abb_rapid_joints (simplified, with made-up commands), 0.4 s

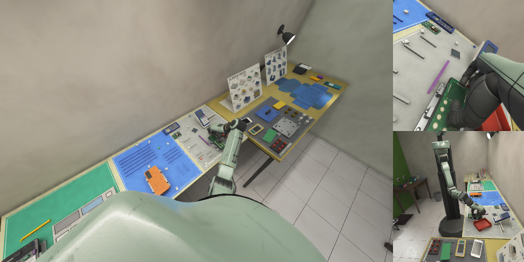R joints -19 25 82 33 -88 -55, 590 305 32, -3 2 -100, 18 98 1, 24, tips 22 27 129, 23 85 130, 8 54 76, -13 51 68. Torso joints 614. Base. Head 40 52. Camera 88 49 805, 47 40 -78, 64 -76 0
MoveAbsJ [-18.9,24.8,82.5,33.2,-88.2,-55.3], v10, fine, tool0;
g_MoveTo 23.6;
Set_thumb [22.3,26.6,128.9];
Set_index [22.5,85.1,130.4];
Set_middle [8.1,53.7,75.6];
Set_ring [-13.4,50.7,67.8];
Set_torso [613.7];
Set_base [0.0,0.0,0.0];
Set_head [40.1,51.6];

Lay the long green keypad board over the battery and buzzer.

g_MoveTo 25.1;
Set_thumb [22.3,25.6,128.9];
Set_index [22.6,86.1,130.5];
Set_middle [8.1,53.2,76.4];
Set_ring [-13.4,50.7,67.7];
Set_base [-0.1,0.0,0.0];
